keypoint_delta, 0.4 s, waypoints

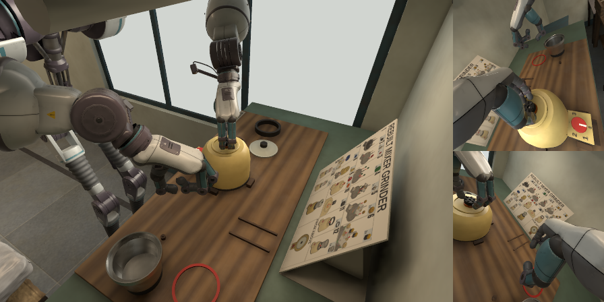R -97 432 393, 0 100 0, 100 0 1, 22, tips 24 29 133, 25 88 135, 9 54 93. L -11 459 642, 0 100 1, -13 -1 99, 33, tips 21 -31 153, 33 -84 154, 9 -85 155. Base. Camera 629, -1 62 78, 100 2 0

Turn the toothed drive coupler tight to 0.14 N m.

R501500501504499499495499499t500500500i500500500m500500500 L501500501474500493526500505t500500500i499501500m500500500 B500500500
